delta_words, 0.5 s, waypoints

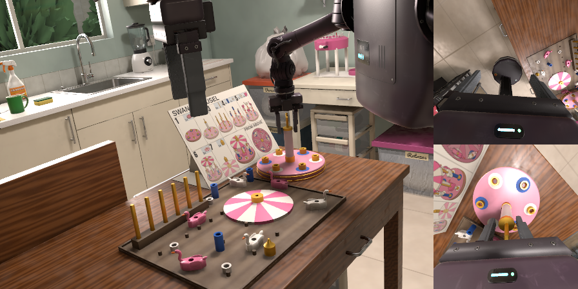R 191 439 1415, 0 100 0, 100 0 1, 45. L -52 108 541, 0 100 0, -26 0 96, 110. Base. Camera 586, -4 31 95, 99 13 0

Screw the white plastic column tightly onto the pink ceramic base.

R right 2 down 1 ccw 33 L right 0
